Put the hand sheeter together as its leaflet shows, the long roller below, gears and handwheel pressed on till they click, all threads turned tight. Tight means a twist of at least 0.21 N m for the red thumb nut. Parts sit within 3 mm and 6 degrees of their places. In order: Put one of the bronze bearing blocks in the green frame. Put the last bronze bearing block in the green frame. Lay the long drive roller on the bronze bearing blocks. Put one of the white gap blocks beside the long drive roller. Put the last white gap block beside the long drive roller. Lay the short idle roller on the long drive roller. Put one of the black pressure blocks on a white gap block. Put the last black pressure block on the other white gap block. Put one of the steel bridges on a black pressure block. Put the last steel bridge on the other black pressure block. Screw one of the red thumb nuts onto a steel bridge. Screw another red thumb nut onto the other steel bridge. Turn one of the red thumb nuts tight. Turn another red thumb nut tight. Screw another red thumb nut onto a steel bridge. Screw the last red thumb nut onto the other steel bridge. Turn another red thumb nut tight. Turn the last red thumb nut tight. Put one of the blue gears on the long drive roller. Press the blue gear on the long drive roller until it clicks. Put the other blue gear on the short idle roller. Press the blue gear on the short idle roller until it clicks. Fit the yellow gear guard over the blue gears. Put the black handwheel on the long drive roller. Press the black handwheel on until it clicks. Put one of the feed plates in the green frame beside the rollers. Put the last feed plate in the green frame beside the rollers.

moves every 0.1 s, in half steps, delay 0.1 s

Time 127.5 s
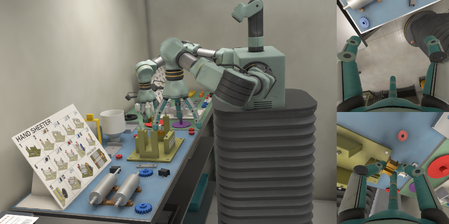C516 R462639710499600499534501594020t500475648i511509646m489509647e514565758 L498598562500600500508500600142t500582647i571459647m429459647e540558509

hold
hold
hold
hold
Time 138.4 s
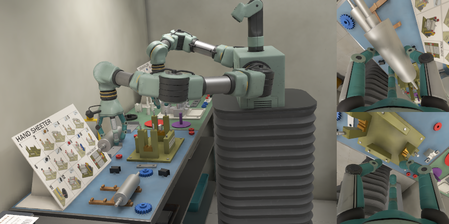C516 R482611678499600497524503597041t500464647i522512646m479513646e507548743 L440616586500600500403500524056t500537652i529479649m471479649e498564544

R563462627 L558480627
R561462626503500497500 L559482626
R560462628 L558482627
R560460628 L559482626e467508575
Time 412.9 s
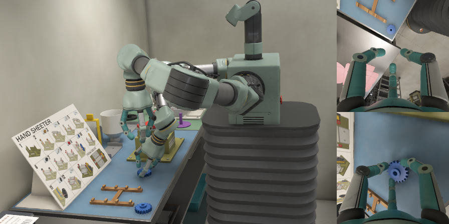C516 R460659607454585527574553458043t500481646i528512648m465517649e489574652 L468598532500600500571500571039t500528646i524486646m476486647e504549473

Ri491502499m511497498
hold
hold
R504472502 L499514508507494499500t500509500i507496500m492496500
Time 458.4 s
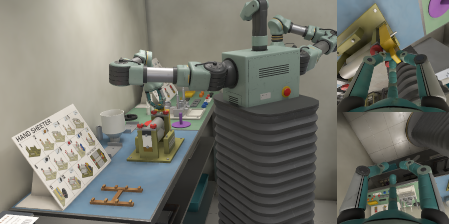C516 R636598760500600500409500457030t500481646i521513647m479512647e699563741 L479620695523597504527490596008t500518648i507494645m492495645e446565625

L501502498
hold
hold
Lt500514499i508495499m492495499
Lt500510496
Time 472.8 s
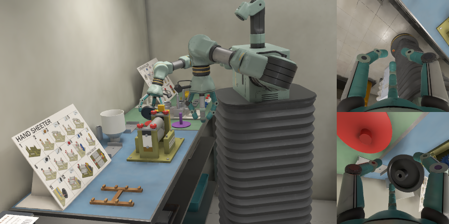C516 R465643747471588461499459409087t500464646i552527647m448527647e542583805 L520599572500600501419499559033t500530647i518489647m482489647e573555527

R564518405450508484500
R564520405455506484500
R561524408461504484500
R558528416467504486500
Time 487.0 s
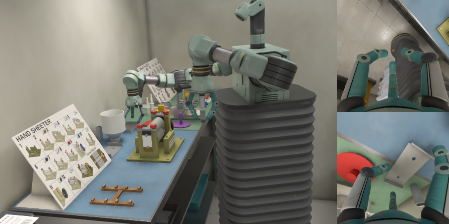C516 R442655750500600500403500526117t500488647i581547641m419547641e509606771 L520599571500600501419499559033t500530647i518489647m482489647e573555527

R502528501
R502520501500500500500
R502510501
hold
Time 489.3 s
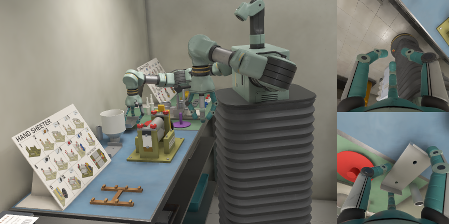C516 R442652750499600500402499521107t500488647i575540645m422538644e509605771 L520599572500600501419499559033t500530647i518489647m482489647e573555527

R503402499500438500500e484416513
R505412498500432500500e489422511
R507418492500428500500e491426507
R512424487500426500500e495428507
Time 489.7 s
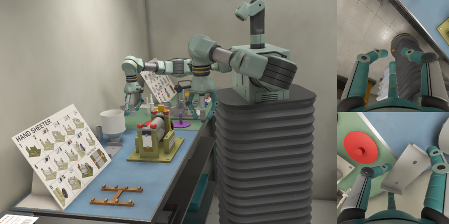C516 R442634750499600500402499482107t500488647i575540645m422538644e507590775 L520599571500600501419499559033t500530647i518489647m482489647e573555527

R515430480500424500500
R519436475500424500500
R522444468500424500500
R526454463500424500500
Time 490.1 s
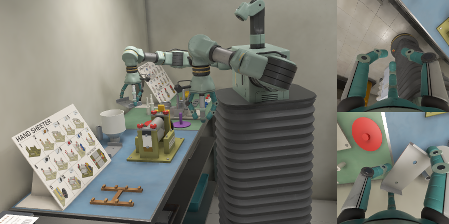C516 R444622746499600500422500438107t500488647i575540645m422538644e507578777 L520599571500600501419499559033t500530647i518489647m482489647e573555527

R528460457501422498500
R531468456501422498500
R532474453500422500500
R532482453500422500500
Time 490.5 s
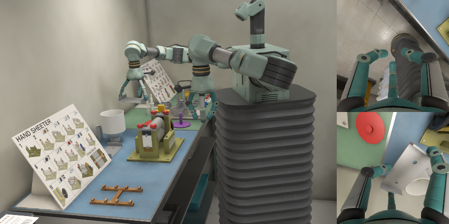C516 R449615738500600501462501408107t500488647i575540645m422538644e507572776 L520599571500600501419499559033t500530647i518489647m482489647e573555527

R532486453498422499500
R531488455498422499500
R531490455500422500500
R531490455500422500500
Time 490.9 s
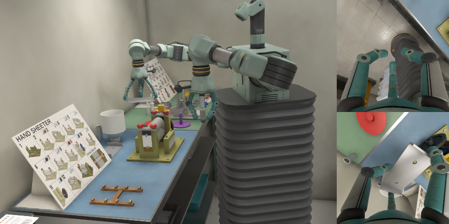C516 R455613729500600500511500401107t500488647i575540645m422538644e506569776 L520599571500600501419499559033t500530647i518489647m482489647e573555527

R530492454500420500500
R530492454498420499500
R531492455498420499500
R531490456498422499500
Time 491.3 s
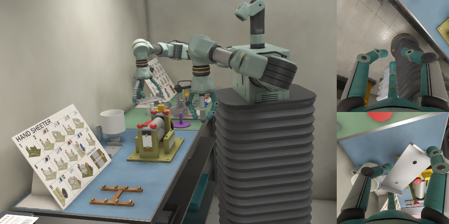C516 R460612720499600500559501419107t500488647i575540645m422538644e505566774 L520599571500600501419499559033t500530647i518489647m482489647e573555527

R531492456500422500500
R531492456500422500500
R531492456500420500500
R531492456499420497500
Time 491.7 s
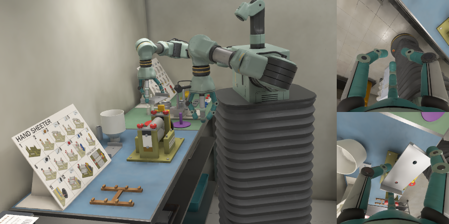C516 R465611712499600500591501459107t500488647i575540645m422538644e504563771 L520599571500600501419499559033t500530647i518489647m482489647e573555527

R529492456498420499500
R531492456500422500500
R530492458500426500500
R519492473500450500500
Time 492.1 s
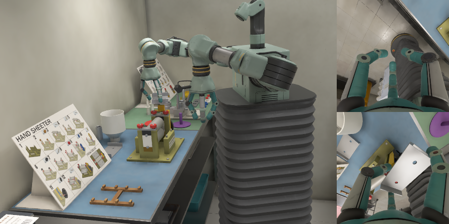C516 R471611703500600500600500509107t500488647i575540645m422538644e502560767 L520599571500600501419499559033t500530647i518489647m482489647e573555527

R509494489498476499500
hold
R503498503
hold
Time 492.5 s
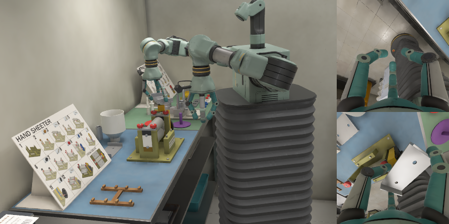C516 R472610700500600500597500526107t500488647i575540645m422538644e501559764 L520599571500600501419499559033t500530647i518489647m482489647e573555527

R504496500500496500500
R512494486502472501500
R522494468502444501500
R530492458501426498500
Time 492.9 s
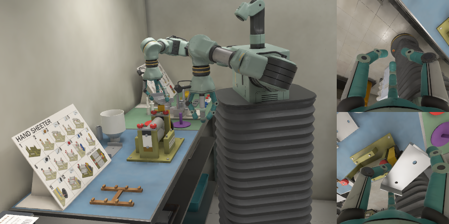C516 R473610699499600500594500535107t500488647i575540645m422538644e501558764 L520599571500600501419499559033t500530647i518489647m482489647e573555527

R531492455501420498500
R531490456500420500500e486492464
R531492455500420500500e486492464
R531492455498422499500
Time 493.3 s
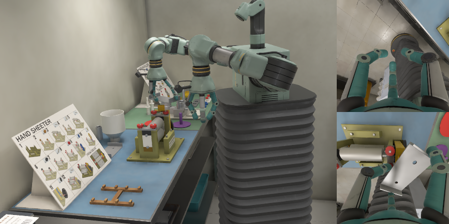C516 R478609690500600501564500577107t500488647i575540645m422538644e499555758 L520599571500600501419499559033t500530647i518489647m482489647e573555527

R531492455498422499500
R534492453500422500500
R534492453500422500500
R535490452500422500500
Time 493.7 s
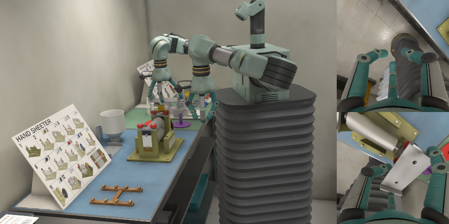C516 R484608681499600500518500598107t500488647i575540645m422538644e497553751 L520599571500600501419499559033t500530647i518489647m482489647e573555527

R533492451501422498500
R534494449501422498500
R536498448500424500500
R537506446498424499500
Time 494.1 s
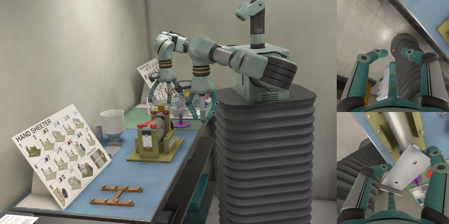C516 R490607671500600501468499595107t500488647i575540645m422538644e495549742 L520599571500600501419499559033t500530647i518489647m482489647e573555527

R537516446498424499500
R536530450500426500500
R531542455500428500500
R525558465500428500500
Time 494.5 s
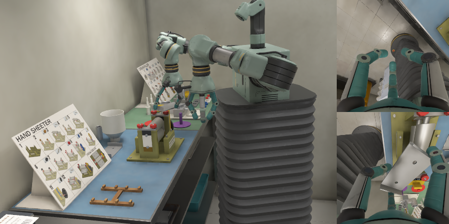C516 R496612661500600501428500569107t500488647i575540645m422538644e493549732 L520599571500600501419499559033t500530647i518489647m482489647e573555527

R519572475500432500500
R513584488500442500500
R509586495498458499500e487562484
R504576500498476499500
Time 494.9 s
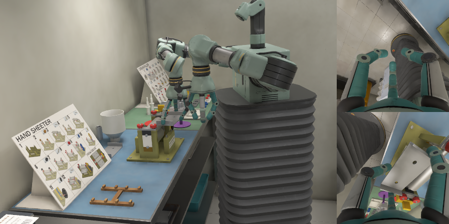C516 R499626656500600501406500534107t500488647i575540645m422538644e491555725 L520599571500600501419499559033t500530647i518489647m482489647e573555527

R504560502
R504534502
hold
hold
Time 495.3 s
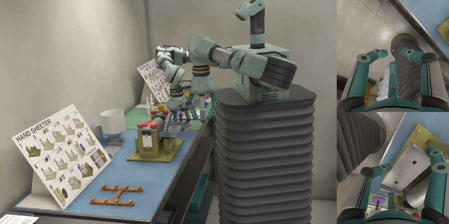C516 R500637656501600500404501527107t500488647i575540645m422538644e490564724 L520599571500600501419499559033t500530647i518489647m482489647e573555527

hold
R501496503
hold
hold
hold
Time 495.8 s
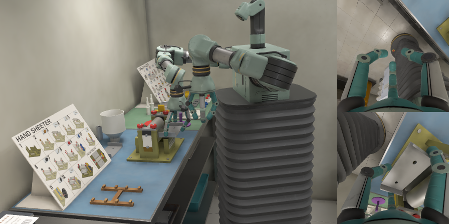C516 R500637656501600500404501527107t500488647i575540645m422538644e490564724 L520599571500600501419499559033t500530647i518489647m482489647e573555527

R503496503501500503500
hold
R498498504501498503500
R493498508498498504500
R487498510500496506500
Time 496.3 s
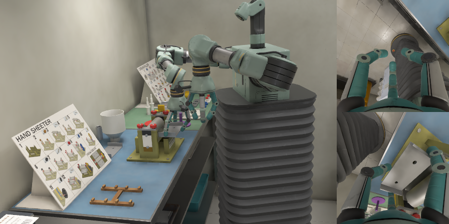C516 R499637656500600501404499527107t500488647i575540645m422538644e490564724 L520599571500600501419499559033t500530647i518489647m482489647e573555527

R487498512500496506500
R489498511
hold
hold
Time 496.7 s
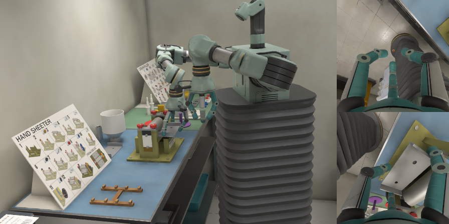C516 R497637657497600500403497525107t500488647i575540645m422538644e490563725 L520599571500600501419499559033t500530647i518489647m482489647e573555527

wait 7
R501496503
hold
hold
R503500503
R503504503499498502500
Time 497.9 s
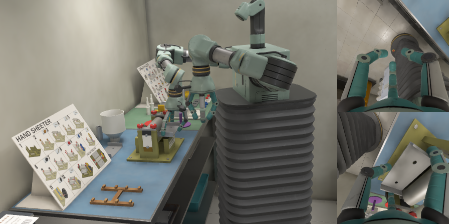C516 R496637658497600500403497525107t500488647i575540645m422538644e490563726 L520599571500600501419499559033t500530647i518489647m482489647e573555527

R503508503
R502508501
R502508501
R502508501
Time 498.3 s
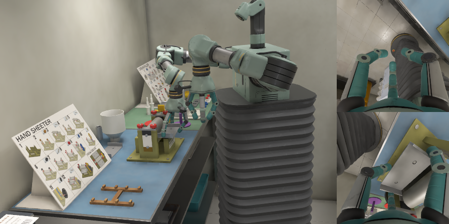C516 R496639658496600500403496524107t500488647i574540645m422538644e490564726 L520599571500600501419499559033t500530647i518489647m482489647e573555527

R503508503
R503508503
R503506503
R501504503
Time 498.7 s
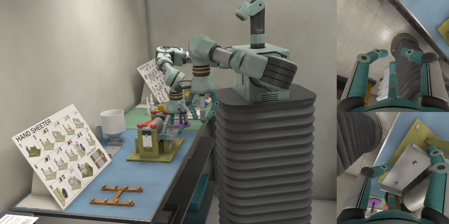C516 R496640658496600500403496524107t500488647i575540645m422538644e490566726 L520599571500600501419499559033t500530647i518489647m482489647e573555527

hold
R501496503500500500500
hold
hold
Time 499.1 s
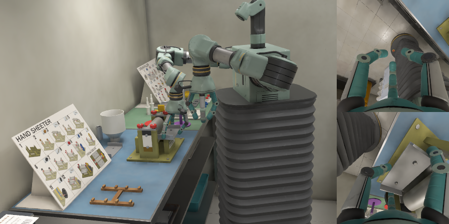C516 R496640658495600500403495524107t500488647i574540645m421538644e490565725 L520599571499600501419499559033t500530647i518489647m482489647e573555527

hold
R503498503
hold
Ri501501499m497502498
Ri513507492m490506493
Ri517510488m486509490
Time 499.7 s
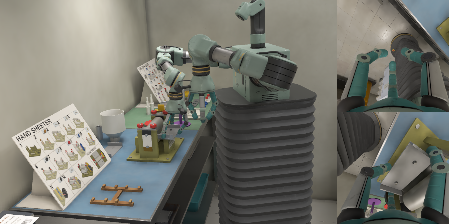C516 R496640658496600500403496524108t500488647i575541645m421538643e490565725 L520599571500600501419499559033t500530647i518489647m482489647e573555527

Ri517511487m488509491
R501498503i502503498m500504499
Ri494498504m507501504
Ri491496507m509499506
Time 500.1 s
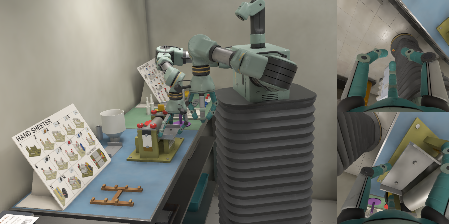C516 R496640658496600500403496524130t500488647i591551633m408548634e490565726 L520599571500600501419499559033t500530647i518489647m482489647e573555527

Rt500501500
Rt500502499m503500502
hold
hold
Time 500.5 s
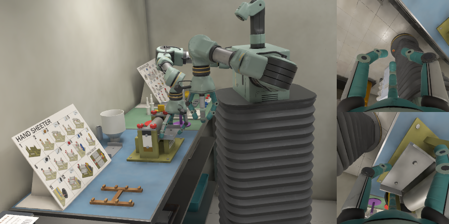C516 R496640658496600500403496524119t500489646i583547640m417547640e490565726 L520599571500600501419499559033t500530647i518489647m482489647e573555527

hold
R503472503498502499500t500499500
R500444506498506499500t500499501
R493414517498522499500t500499501
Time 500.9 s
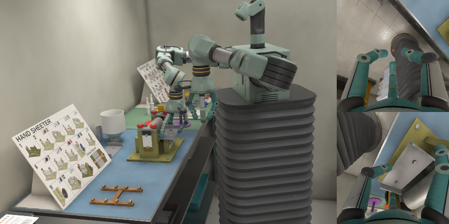C516 R496638658496600500403496525118t500490646i582547640m417547640e490565726 L520599571500600501419499559033t500530647i518489647m482489647e573555527

R489404528500538500500t500499501
R481408546498552499500
R473422560498560499500
R466442573498566499500
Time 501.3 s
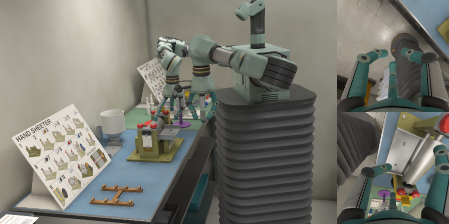C516 R493622664496600500412497548118t500488647i582547640m417547640e492555732 L520599571499600501419499559033t500530647i518489647m482489647e573555527

R464460578498568499500
R463474580498570499500
R463482580498570499500
R464486578498570499500
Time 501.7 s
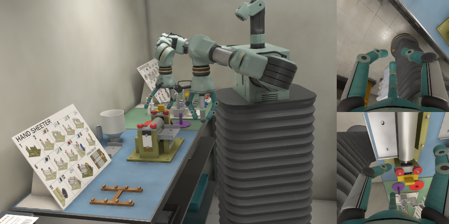C516 R486615678497600500442498581118t500488647i582547640m417547640e495552746 L520599571500600501419499559033t500530647i518489647m482489647e573555527

R464488578498572499500
R465490576498572499500
R463490576498572499500
R465490576498572499500
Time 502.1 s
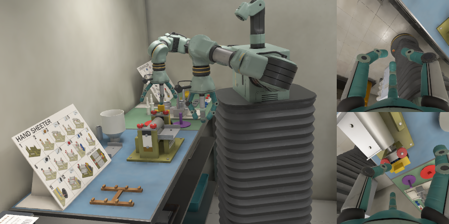C516 R479613692497600500484500599118t500488647i582547640m417547640e500553759 L520599571500600501419499559033t500530647i518489647m482489647e573555527

R465490576498572499500
R465490576500572500500
R465490576500572500500
R464488578500572500500
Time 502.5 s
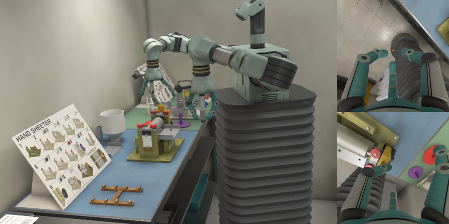C516 R472611706498600500531501595118t500488647i582547640m417547640e504554768 L520599571500600501419499559033t500530647i518489647m482489647e573555527

R463488580498572499500
R461490581498570499500
R460490583500568500500
R458492587500566500500
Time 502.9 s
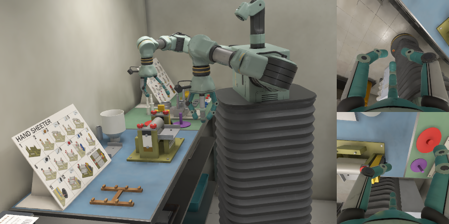C516 R465610720499600499570501571118t500488647i582547640m417547640e509555776 L520599571499600501419499559033t500530647i518489647m482489647e573555527

R459498589501564498500
R460512587500558500500
R463524580500550500500
R475536557500534500500
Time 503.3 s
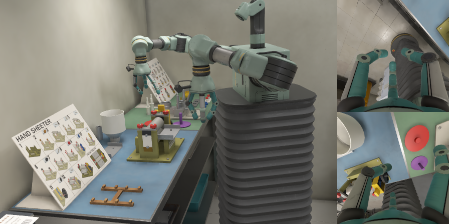C516 R457611737499600499593501538118t500488647i582547640m417547640e512557780 L520599571499600501419499559033t500530647i518489647m482489647e573555527

R486540533500518500500
R495528513502506501500
hold
R503500499
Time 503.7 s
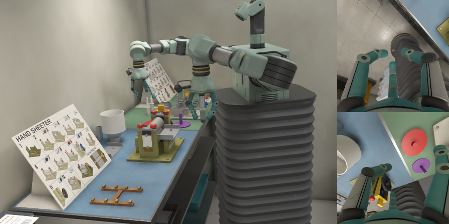C516 R454617743500600500596500527118t500488647i582547640m417547640e513561782 L520599572500600501419499559033t500530647i518489647m482489647e573555527

hold
hold
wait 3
R501498498
hold
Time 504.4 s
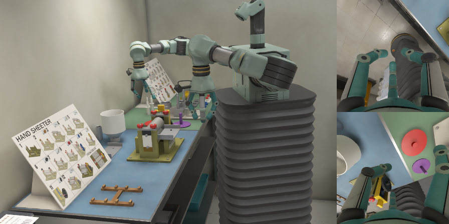C516 R454617742499600500596501527118t500488647i582547640m417547640e513561782 L520599571500600501419499559033t500530647i518489647m482489647e573555527

hold
hold
B500501501
B504507509
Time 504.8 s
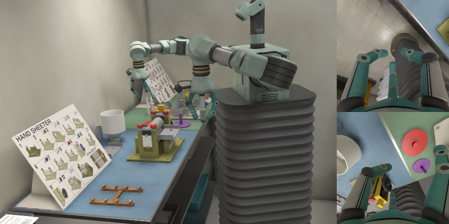C516 R453617742499600500596501527118t500488647i582547640m417547640e512561782 L520599571500600501419499559033t500530647i518489647m482489647e573555527

B509517525
R501496492 B515529542
B519539554
R500494483 B522546562
